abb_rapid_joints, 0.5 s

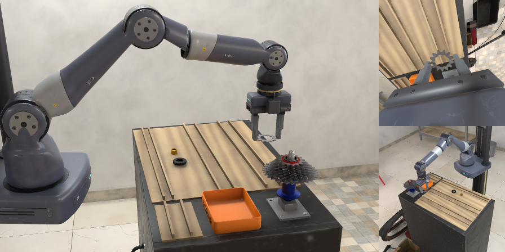R joints -12 60 40 0 80 90, 671 133 135, -1 0 -100, 98 22 -1, 57. Torso joints 583. Base. Camera 508 -1065 624, -4 93 -36, 100 4 -1
MoveAbsJ [-12.2,59.8,40.2,0.1,80.4,89.5], vmax, fine, tool0;
g_MoveTo 57.2;
Set_torso [583.2];
Set_base [0.0,0.0,0.0];

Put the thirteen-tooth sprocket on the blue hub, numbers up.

MoveAbsJ [-1.4,60.2,32.1,0.0,87.7,79.0], vmax, fine, tool0;
g_MoveTo 47.0;
Set_base [-0.1,0.1,0.0];
